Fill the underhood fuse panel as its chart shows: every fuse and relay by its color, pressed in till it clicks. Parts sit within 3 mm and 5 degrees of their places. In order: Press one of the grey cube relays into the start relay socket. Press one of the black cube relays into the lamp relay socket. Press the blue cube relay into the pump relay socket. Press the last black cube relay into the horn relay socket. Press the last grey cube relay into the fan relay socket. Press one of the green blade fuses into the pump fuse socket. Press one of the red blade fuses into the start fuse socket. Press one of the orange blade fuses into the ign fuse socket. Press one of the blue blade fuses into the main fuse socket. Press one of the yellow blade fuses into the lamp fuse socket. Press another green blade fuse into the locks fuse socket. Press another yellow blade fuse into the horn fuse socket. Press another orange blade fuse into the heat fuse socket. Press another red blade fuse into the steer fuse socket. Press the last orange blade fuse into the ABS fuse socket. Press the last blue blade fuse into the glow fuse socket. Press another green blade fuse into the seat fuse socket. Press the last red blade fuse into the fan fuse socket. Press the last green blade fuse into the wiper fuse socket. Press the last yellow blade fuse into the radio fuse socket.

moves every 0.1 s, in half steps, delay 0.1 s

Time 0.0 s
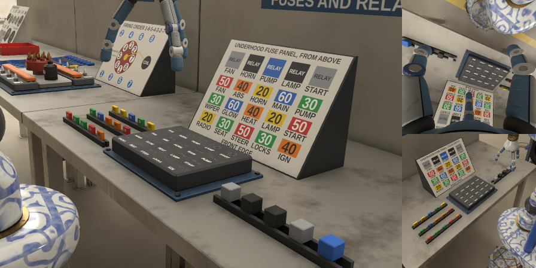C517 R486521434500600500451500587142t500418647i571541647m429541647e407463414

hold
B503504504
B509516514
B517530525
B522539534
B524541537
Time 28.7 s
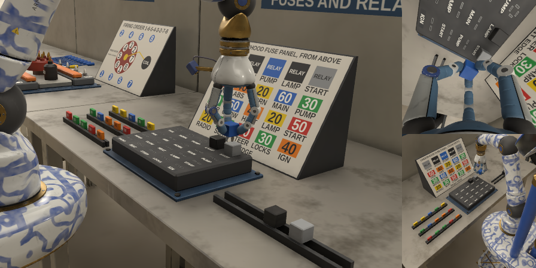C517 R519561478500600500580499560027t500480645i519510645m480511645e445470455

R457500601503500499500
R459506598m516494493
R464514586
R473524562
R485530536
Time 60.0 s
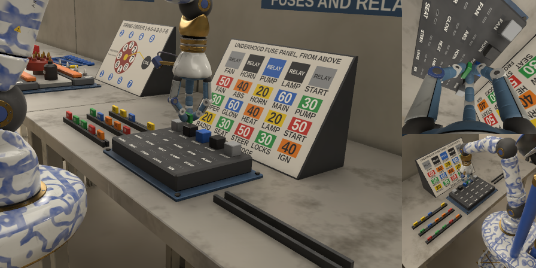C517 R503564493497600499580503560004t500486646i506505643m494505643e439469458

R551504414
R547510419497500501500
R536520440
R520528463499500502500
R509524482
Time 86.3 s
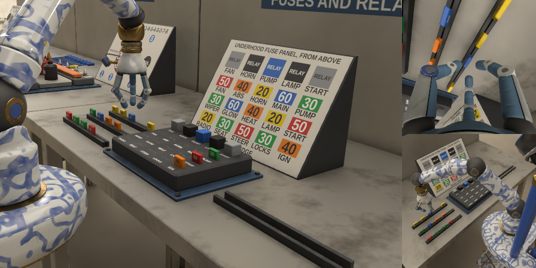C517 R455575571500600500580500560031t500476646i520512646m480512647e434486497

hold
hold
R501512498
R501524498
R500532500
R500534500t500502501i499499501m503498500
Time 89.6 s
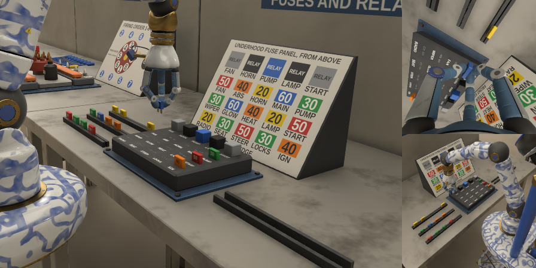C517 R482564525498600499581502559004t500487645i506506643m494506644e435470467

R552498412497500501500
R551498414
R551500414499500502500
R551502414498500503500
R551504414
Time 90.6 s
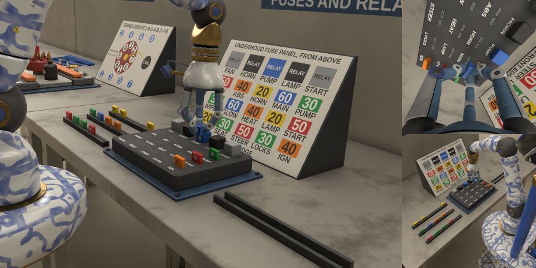C517 R506569485496600497580505559004t500487645i506506643m494506644e442470458

hold
R500504500
hold
Rt500515492i487489490m515489489
hold
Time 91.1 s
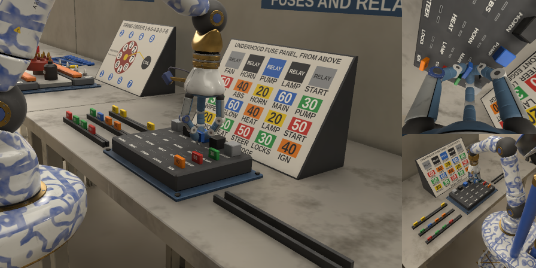C517 R506570485496600497580505559004t500487645i506506643m494506644e442470458

hold
R500508500
R501514498
R501516498
R500514500
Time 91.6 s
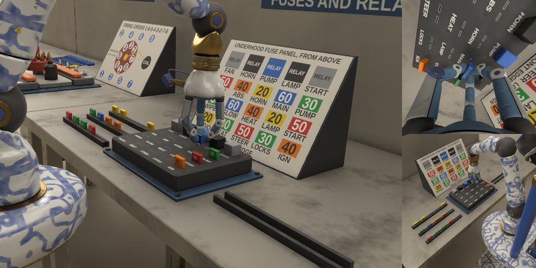C517 R506572485496600497580505559004t500487645i506506643m495506644e443470458

R500512500
R500512500
Rm514489489
hold
R500504500
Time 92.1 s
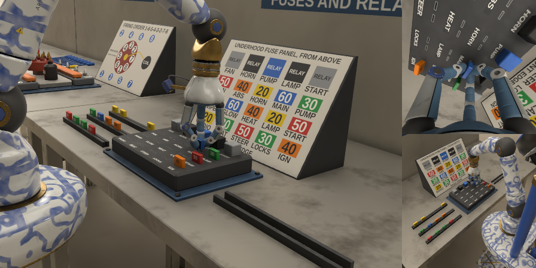C517 R506575485496600497580505559004t500487645i506506643m495506643e444471459

hold
Rt500518490i483488487m517487486
R500510500t500522487i479485483m521485482
R500518500i478485482m522484481
R500522500t500523486i478485481
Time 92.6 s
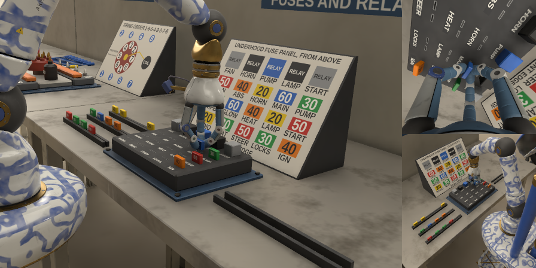C517 R506576485496600497580505559003t500487645i505506643m495506643e445471459

R498526499m522484481
hold
R500512500t500522487
R500506500
R500500500
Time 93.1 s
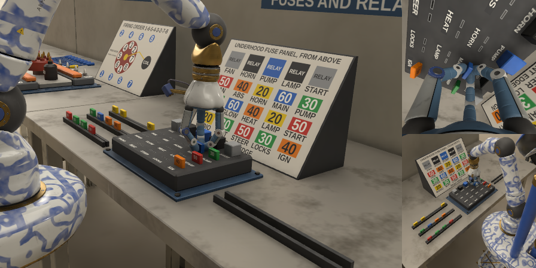C517 R506577485496600497580505559003t500487645i505506643m495506643e445471459

R500498500
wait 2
Rt500512494i488492492m512491491
R500500500t500500499i499500500m501500500
Rt500499500i501500500m499500500
R500502500t500499500i501501500m499501500
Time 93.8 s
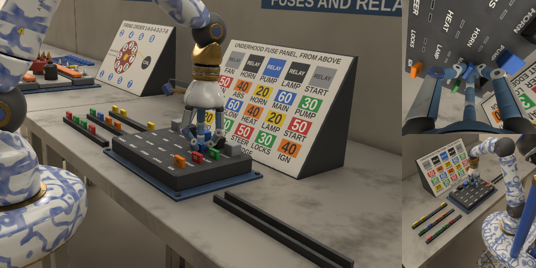C517 R506577485496600497580505559006t500486645i506507644m494507644e445471459

Rt500499500i501501500m499501500
R500500500t500498500i502501500m498501500
R500496500t500492500i508503501m491504501
R500490500t500490501i510503502m489503502
R500476500t500494501i510503502m490503502
R497462505
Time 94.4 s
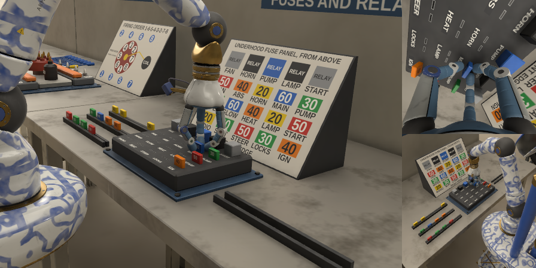C517 R506575485496600497580505559024t500477646i515510645m485511645e444471459

R484456528t500501500i504501501m497501501
R470458555
R461476573501500498500m498500500
R458492580m499500500
R457498582
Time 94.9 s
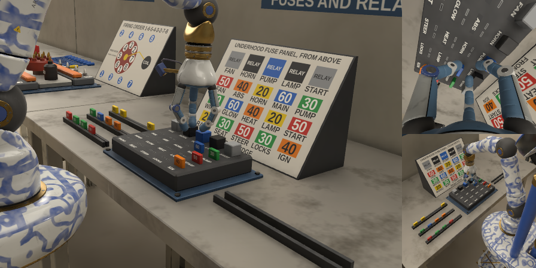C517 R498566499497600497581504559030t500477646i520511646m480512646e438469461

R457500582
R455500581503500499500
R455500581
R456500584
R457500582501500498500
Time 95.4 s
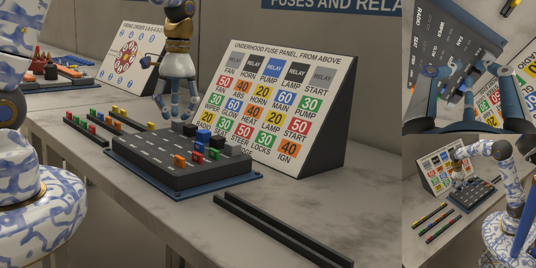C517 R486566521497600498581504559030t500477646i520511646m480512646e437471468

R455500581
R455502581504500498500
R457508582
R459514579
R468526558503500499500
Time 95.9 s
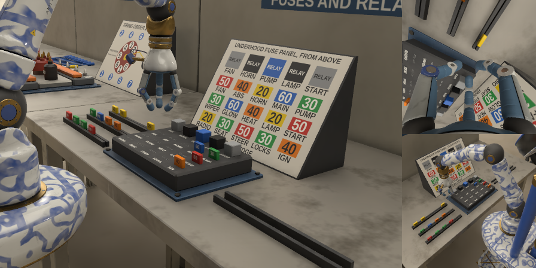C517 R475567541499600499581502559030t500477646i520511646m480512646e437475479

R480532537
R491528518
R497520508502498497500
R498512499
R498504499
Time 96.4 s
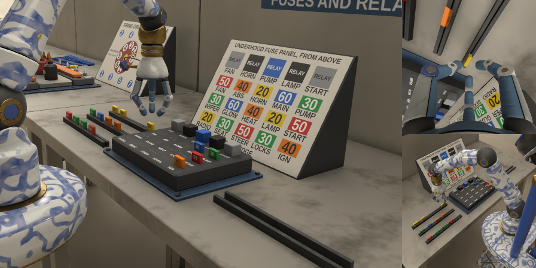C517 R472574549500600500580500560030t500477646i520512646m480512646e438477483

hold
hold
hold
R501510498
R500522500
R502532501
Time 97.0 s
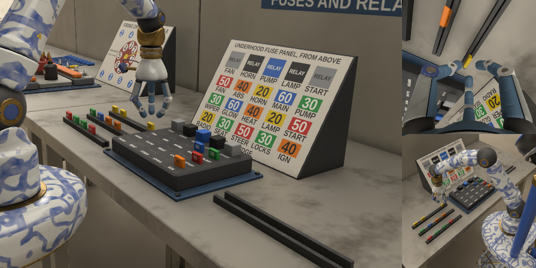C517 R471577549500600500580500560030t500477646i520511646m480512646e438478484

R500534500t500502500i498499500m502499500
R500530500t500508500i494496500m507496500
R500522500t500511500i490494500m510494500
R500514500t500507500i495497500m505497500
Rt500504498i493496497m507496497
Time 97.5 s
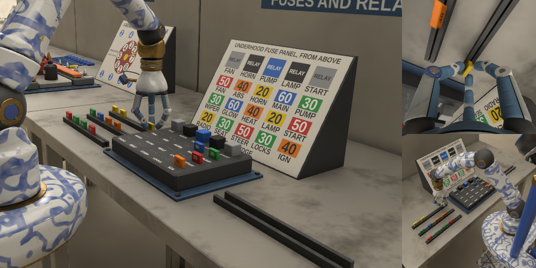C517 R472584549500600500580500560015t500485647i514508647m486508647e439480486

Rt500509495i488492492m513492492
Rt500515491i481488487m519488487
hold
Rt500516491m513490490
Rt500516492i487490491
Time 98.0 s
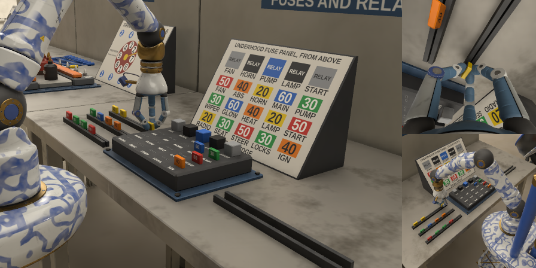C517 R471584549500600500580500560004t500486645i506506643m494506643e439480486

Rt500515492
hold
R500488500
R501474498
R502454494
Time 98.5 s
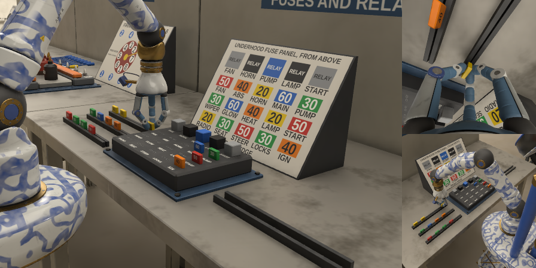C517 R472581549500600500580500560004t500486645i506506643m494506643e439479485

R506438484
R513432463499500502500
R522438442
R527456427
R530474416498500503500
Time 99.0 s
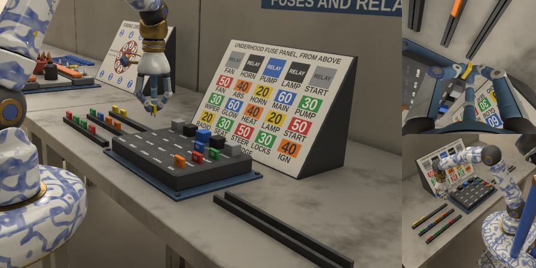C517 R475567539500600500580500560004t500486645i506506643m494506643e435472474

R531486410
R531494410
R531498410497500501500
R533498411496500502500
R533500411
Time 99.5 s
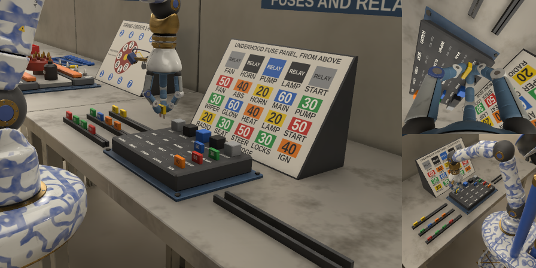C517 R483564516498600499580502560004t500486645i506506643m494506643e433467462

R531500410
R531500410497502501500
R533500411496502502500
R533504411
R532508413
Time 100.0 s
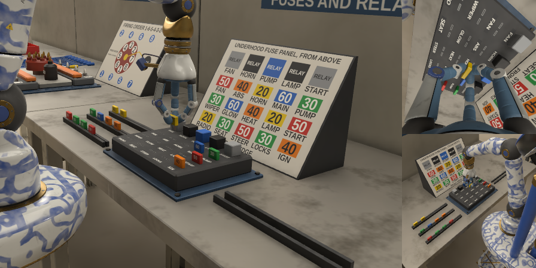C517 R493565489497600498581504559004t500486645i506506643m494506643e432466455

R523516433497500501500
R515524457
R509522479497500501500
R503516492
hold
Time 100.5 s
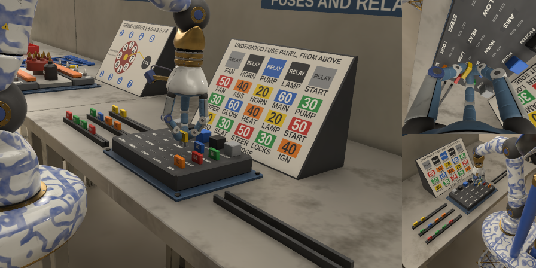C517 R497569478496600497580505559004t500486645i506506643m494506643e434466454

R499502502
hold
hold
R500500500
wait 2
R500508500
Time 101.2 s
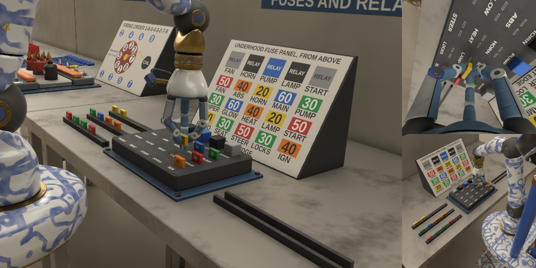C517 R497570479496600496580505559004t500486645i506506643m494506643e434466454

R499514502i488489490m513489490
R499516502
R499514502
R500512500
R500512500
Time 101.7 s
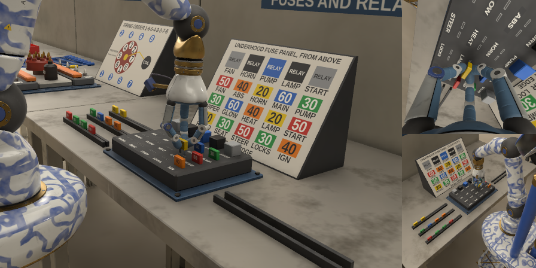C517 R497574479496600496580505559004t500486645i506506643m494506643e436467455

hold
Ri487490491m513490491
R500504500
hold
Rt500518490i484488487m516488487
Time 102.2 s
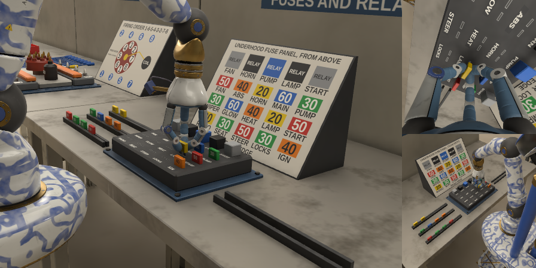C517 R497575479496600496580505559004t500486645i506506643m494506643e436467455

R498510499t500522488i479486483m521486483
R498518499t500522487i479485482m521485482
R500522500
R500524500i479485482
R500520500
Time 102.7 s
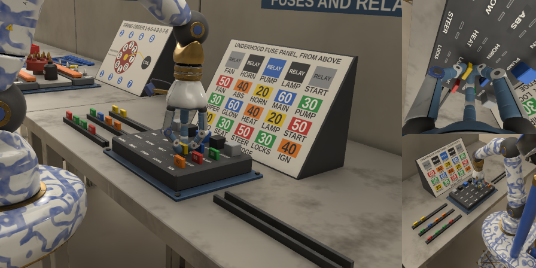C517 R497577479496600496581505559003t500487645i505506643m495506643e437468456

R500512500t500522487
R500506500
R500498500
hold
hold
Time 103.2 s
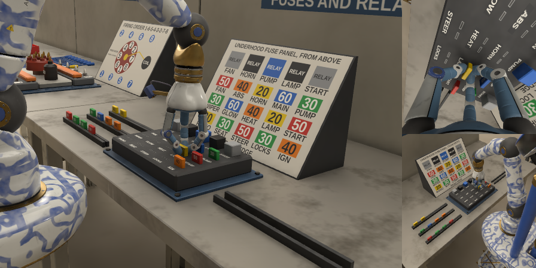C517 R497577479496600496580505559003t500487645i505506643m495506643e437468455

Rt500517490i484488487m517488487
Rt500506497i494496496m506496496
Rt500499500i501500500m499500500
Rt500499500i501501500m499501500
R500502500t500499500i501501500m499501500
Rt500498500i502501500m498501500
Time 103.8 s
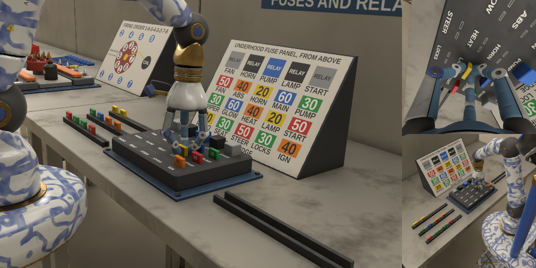C517 R497577479496600496580505559009t500485646i507508643m493508644e437468455

R500496500t500494500i506503501m494503501
R500490500t500491501i509503502m490503502
R500476500t500494500i510503502m490503502
R495462504t500497501i507502502m492502502
R476456522i505501501
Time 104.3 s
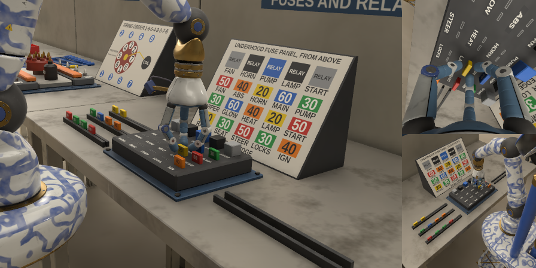C517 R496572479496600497581505559027t500477646i517511645m482511646e435467454

R456460545i503501501
R440476561
R431492567503500499500
R427498569
R426498571m499500500
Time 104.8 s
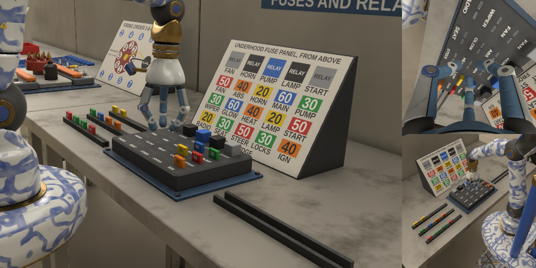C517 R480566495497600497581504559030t500476647i520512646m481512646e425464453

R428500572
R428502572
R426500571503500499500
R426500571
R428500572
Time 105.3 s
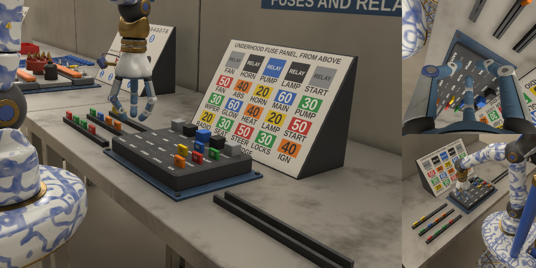C517 R460566514498600498581503559031t500476647i520512646m480512646e422464456

R429500573
R428500572503498499500
R426500571
R426500571503500499500
R428500572
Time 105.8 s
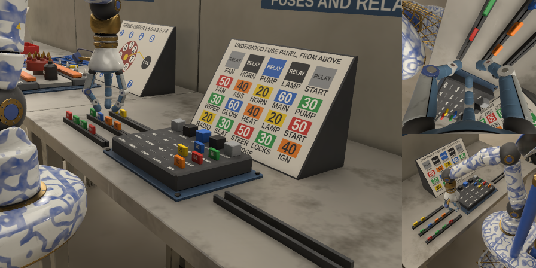C517 R439567535499600499580502559031t500476647i520512646m480512646e422466464

R429506570
R431516567503500499500
R448526552
R466532533
R486528514503498499500
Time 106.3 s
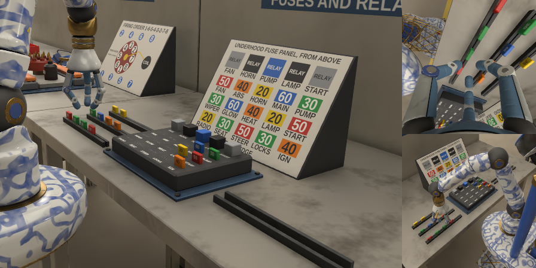C517 R425571548499600499580501559031t500476647i520512646m480512646e423471477

R497520505
R500512500
hold
hold
hold
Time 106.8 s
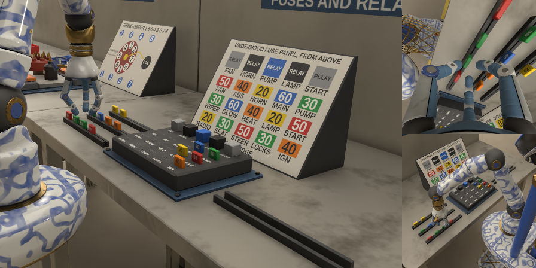C517 R425575549500600500580500560031t500476647i520512646m480512646e423471478

R500500500
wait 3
R500510500
R501522498
R501532498
R500534500t500503500i498499500m502499500
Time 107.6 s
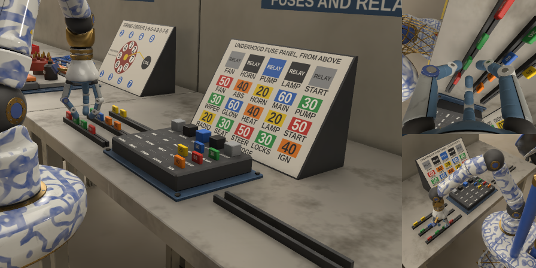C517 R425580549500600500580500560031t500477647i520512646m480512646e424472480

R498530499t500509500i494496500m507496500
R500522500t500512500i490494500m510494500
R500514500t500506500i490494500m510494500
R500506500t500506500i496497500m504497500
Rt500505498i497497498m503498498
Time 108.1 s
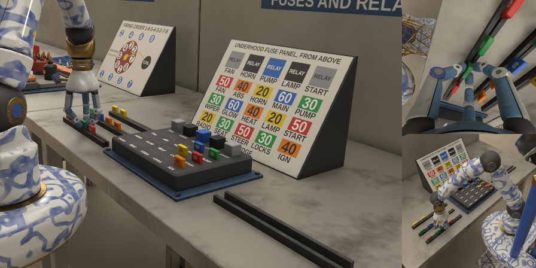C517 R424584549500600500580500560012t500485647i511508647m488507647e424474482

Rt500512494i491493493m510493493
Rt500516490i484489488m516489488
hold
Rt500517490i489488491m511488491
Rt500518490i490488492
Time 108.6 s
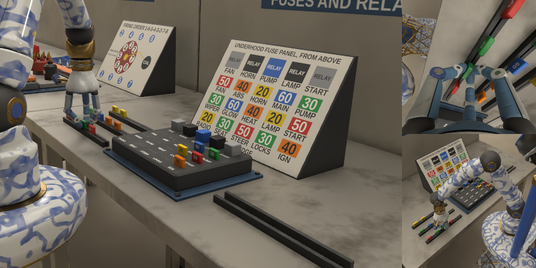C517 R424584549500600500580500560005t500487646i506507643m494507644e424474482

Rm510487491
R500488500t500517490i491487492
R501474498
R504452493
R511438488i492487492m509486491
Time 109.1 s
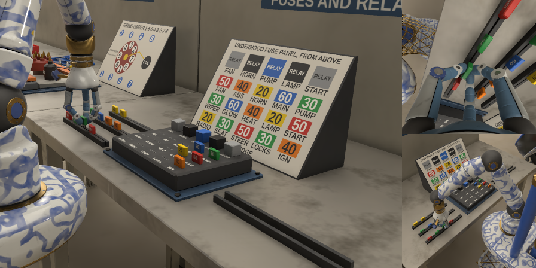C517 R425579548500600500580500560005t500487646i506507643m494506644e423472479

R524432471
R541438450499500502500
R553456435t500518490i493486493m508486492
R559474426497502501500
R563486424496502502500
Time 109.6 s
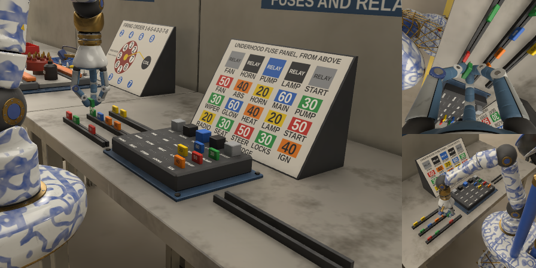C517 R438565533499600500580501559004t500487646i506506643m493506644e421466463

R565494421
R565500421t500519489i494486493m507485492
R562500421497500501500
R562500421
R564500422497500501500i495486494m506485493
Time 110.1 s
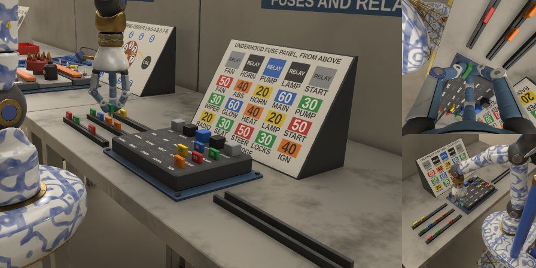C517 R453564514498600500580502559004t500487646i506506643m493506644e418463452

R565500421
R564500422497500501500
R564500422i496486494m505485493
R564500422497500501500
R564500422
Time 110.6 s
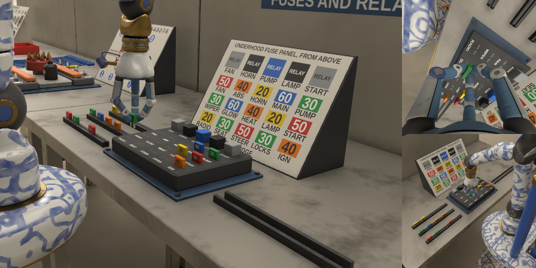C517 R470564493497600499580503559005t500487646i506506644m493506644e418463447

R564502422496500499500t500520488i497486494
R564504422
R561508427497500501500
R547518445
R531524465
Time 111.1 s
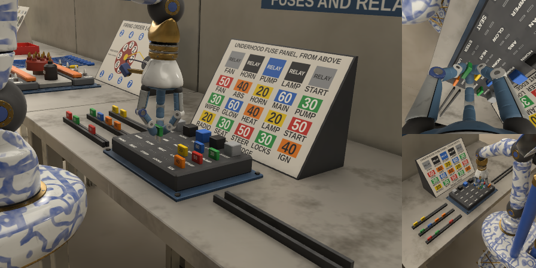C517 R487567473495600498580505559005t500487646i507506644m493505644e423464448

R516522484
R506516494
R500508500
hold
R500500500
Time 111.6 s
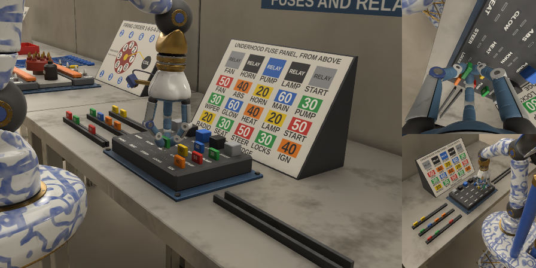C517 R488570472496600497580505559005t500487646i507506644m493505644e426464449

hold
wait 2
R500508500
R502516501502500501500
R499518502t500521487i498486495m504485494
R500514500
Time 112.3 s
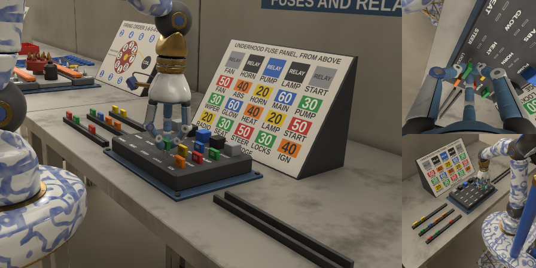C517 R488572472496600498580505559005t500487646i507506644m493505644e428464450

R500512500501498498500
R500512500
hold
hold
hold
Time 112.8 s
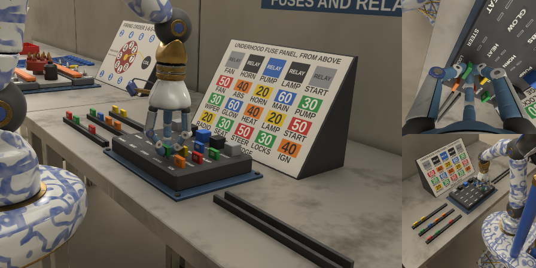C517 R488575472496600498580504560005t500487646i507506644m493506644e428465450

R500512500t500527482i491483491m511482489
R500520500t500529480i490482489m512481487
R498522499t500527481
R498524499t500527482
Rt500528481i490481489m512480487
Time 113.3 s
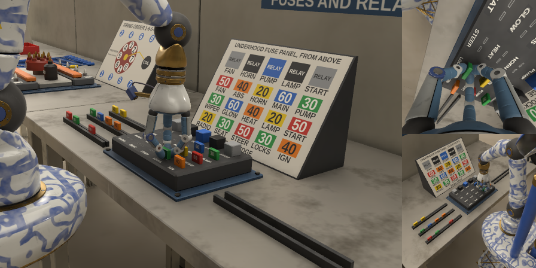C517 R488577472496600498580504560004t500487645i506506643m494506644e430465451

R500514500t500524486i478485481m522485481
R500506500
R500500500
R500498500
hold
hold
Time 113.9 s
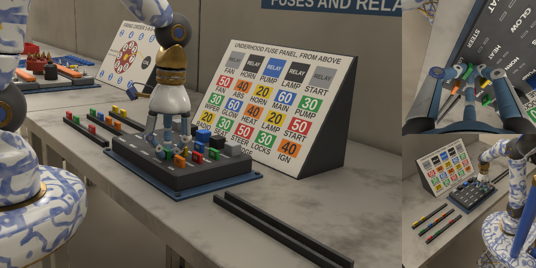C517 R488577472496600498580504560004t500488645i505507643m494507643e429465451

R500500500t500513494i489491492m512491492
Rt500500499i499500500m501500500
Rt500499500i501500500m499500500
R500502500t500499500i501501500m499501500
R500502500t500499499i501501499m498501499
Rt500498500i502501500
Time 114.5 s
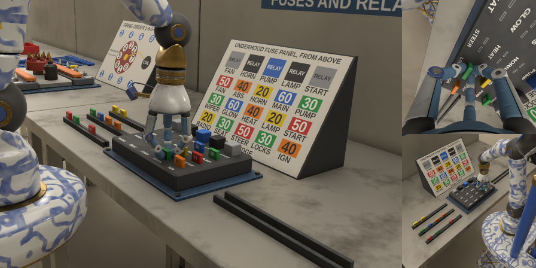C517 R488577472496600498580504560009t500485645i507508643m492508644e429465451

R500498500t500491500i509503501m491503501
R500490500t500489501i510503502m490503502
R500474500t500492501i510503502m490503502
R498462506t500498501m494502502
R489458531i504501501
R480460559i502500501
